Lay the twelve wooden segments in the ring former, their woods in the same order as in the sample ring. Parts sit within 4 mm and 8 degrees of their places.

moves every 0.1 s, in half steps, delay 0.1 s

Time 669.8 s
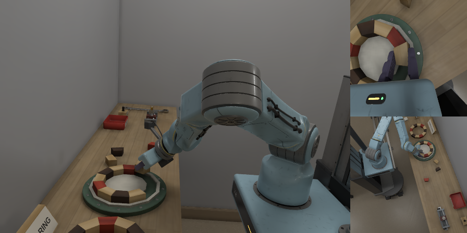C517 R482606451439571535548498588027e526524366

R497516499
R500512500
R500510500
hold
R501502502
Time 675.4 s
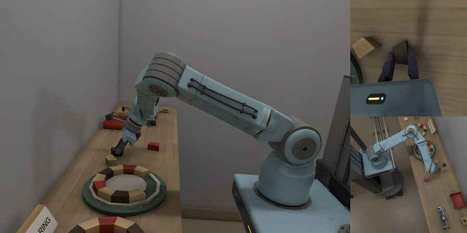C517 R453615492450586488475499597027e496528430

hold
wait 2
R500488500
R500470500
R503446497500504500500e514468487
R507430491499508503500e521458474
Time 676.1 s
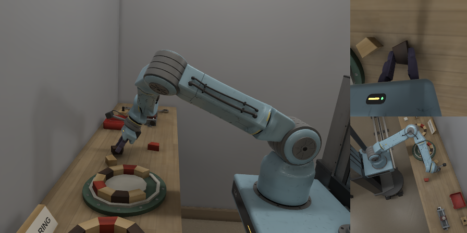C517 R453612492450586488475499597027e497526430

R514432478499516504500
R521446469498524507500
R524470460498528511500
R526488459498530513500
R527496457500530517500
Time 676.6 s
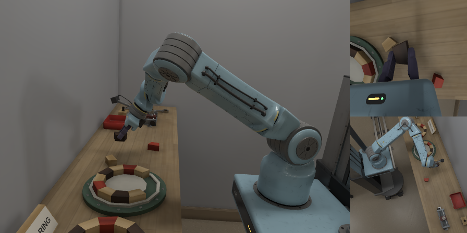C517 R457597486444583496492499600027e503516418

R528498459502528518500
R529500460502528518500
R530500458502530518500
R530500458503530514500
R530500458503528509500
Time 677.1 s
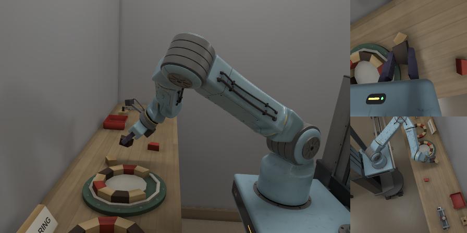C517 R465596475432572515521499598027e509516398

R532500457504528505500e536526409
R532500459502528499500e543518417
R534502459498530494500
R534504459495530491500
R534502459494530487500
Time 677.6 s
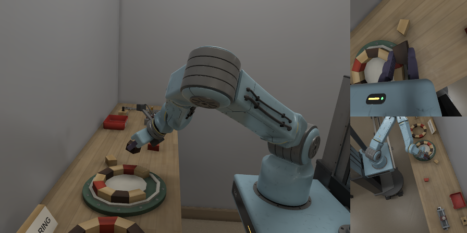C517 R474596463437570534547499589027e520520376

R536502456490530484500
R537502455488530485500
R536504456488528485500
R528502465490524489500
R521502474493518492500e529424564
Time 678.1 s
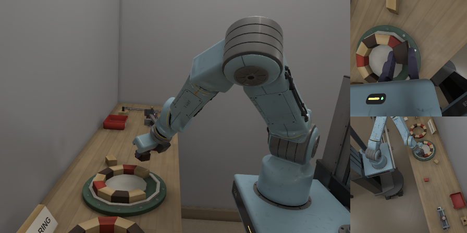C517 R484596451458580542569498572027e536504374

R520508478493516492500e517422593
R516502478494516496500e516420615
R516498478495518498500e515436611
R517502477495520498500e508462578
R516510480497518497500e499488534
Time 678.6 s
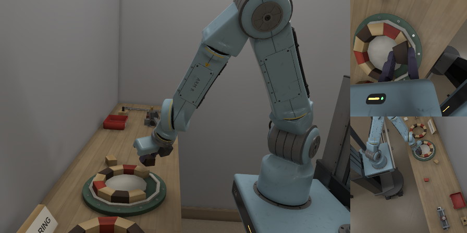C517 R489597445469585544580498560027e542485398

R510512486497512499500e493502505
R504514494e490508491
R502512499500502500500
R502508499
R500504500
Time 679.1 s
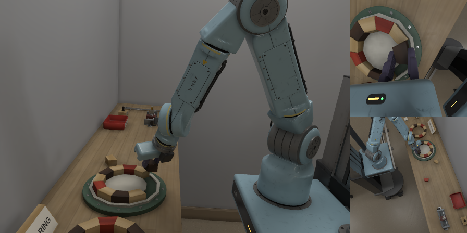C517 R492600442475586545585498552027e540485400

hold
hold
hold
R502508499
R503516501
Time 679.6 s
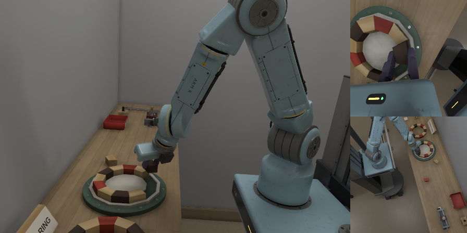C517 R492601442475586545586498552027e540485399

R500522500
R500524500
R500526500
R498524501
R498520501
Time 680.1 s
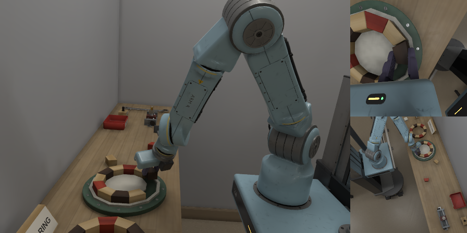C517 R492607442475586545586498552027e536493388

R498514501
R500512500
R500512500
hold
hold
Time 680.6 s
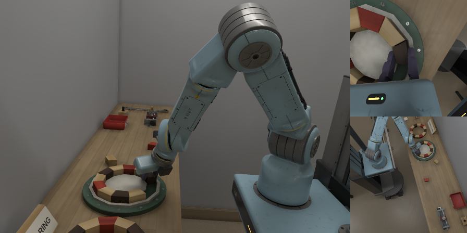C517 R492610442474585545586499552027e534501379

hold
R500500500500500500500
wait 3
R500500500500500500510
R500500500500500500509
hold
hold
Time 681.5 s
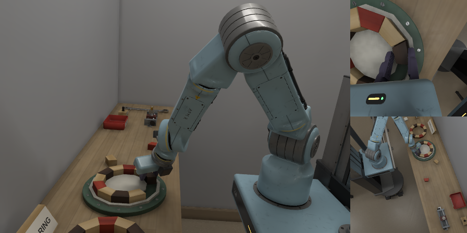C517 R492610442474585545586499552036e534501379

R501496502
R503486503499500498500
R501472504
R493456509503500501500
R482452515506500504504
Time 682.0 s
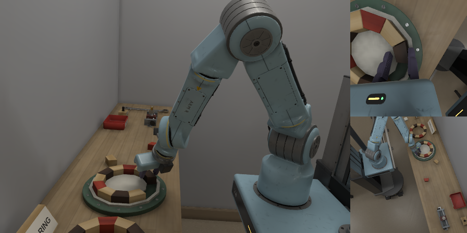C517 R492607442475586545586498552036e535494387

R471470525511498507500
R462490530516498509500
R461498528518500509500
R459494533516500509500
R450494540517498511500e469610398
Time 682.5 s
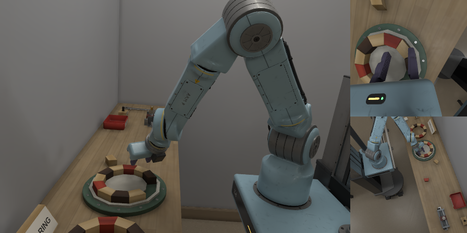C517 R484601449469579554585498552040e535496385

R447496537517496511500
R439498544511496507500
R429500556503498501500
R431506558497498497500
R442508547494498496500
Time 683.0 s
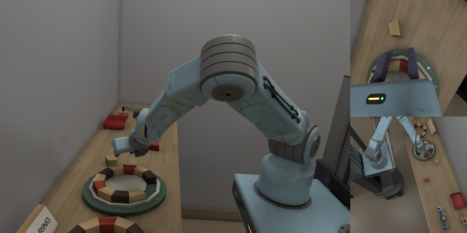C517 R468600461463571561584498554040e523514377

R456510532496498499500
R471510521
R484516503e485524494
R495512504e490520491
R499508503e492520484
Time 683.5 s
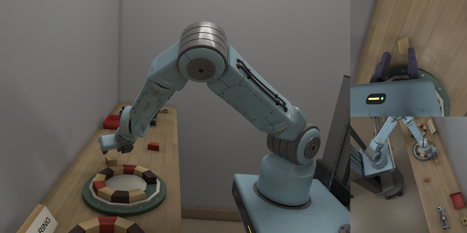C517 R458604469464573558584498555040e515510394

R499506496
R500504500
hold
hold
hold
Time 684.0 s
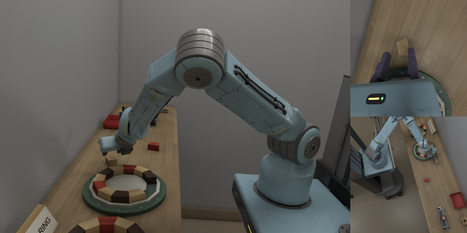C517 R457605470463573558584498555040e514513392

R498510505
R495520510
R491528511
R492528513
R492526513
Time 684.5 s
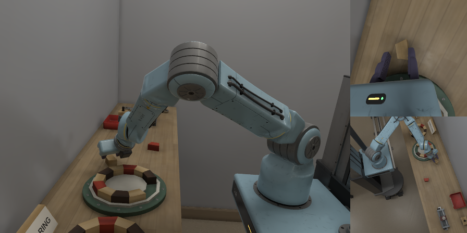C517 R456610472464573558584498555040e511520389

R491522510
R495514504
R498508501
hold
hold
